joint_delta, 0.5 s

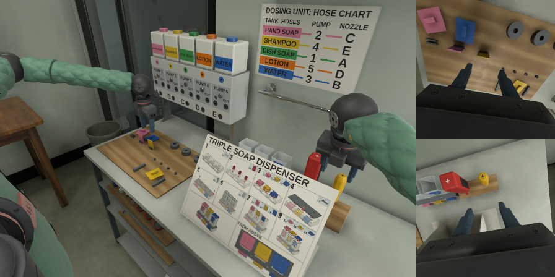R joints 91 65 -87 114 -102 80 -131, 766 -369 258, 33 1 -94, 1 -100 -1, 57. L joints 95 69 -105 114 87 -80 45, 682 417 134, 0 0 -100, 1 -100 0, 59. Torso joints 610. Base. Camera 163 -458 669, 62 59 -52, 68 -73 0

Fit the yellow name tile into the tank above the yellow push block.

R501501498501499498501500 L466501486489473537492500 T503 B500500501
